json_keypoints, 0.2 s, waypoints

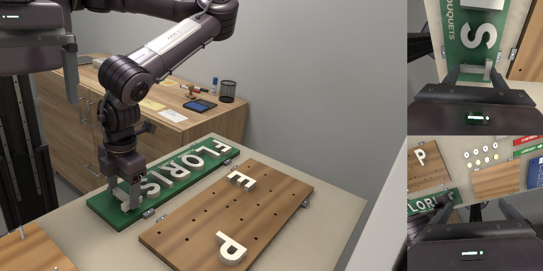R 434 -34 322, 0 0 -100, 0 -100 0, 110. L 346 138 29, 0 0 -100, 98 18 0, 69. Base. Camera 851 -98 479, -65 60 -46, 65 76 9
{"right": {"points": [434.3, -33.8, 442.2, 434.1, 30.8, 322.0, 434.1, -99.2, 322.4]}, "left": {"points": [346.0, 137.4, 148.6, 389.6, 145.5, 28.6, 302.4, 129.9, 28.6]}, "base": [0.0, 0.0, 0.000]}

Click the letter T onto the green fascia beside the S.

{"right": {"points": [434.0, -33.9, 442.2, 433.9, 30.9, 322.1, 433.9, -99.1, 322.3]}, "left": {"points": [346.3, 137.4, 143.9, 383.2, 144.3, 24.0, 309.8, 131.1, 23.8]}, "base": [-0.1, -0.1, 0.000]}
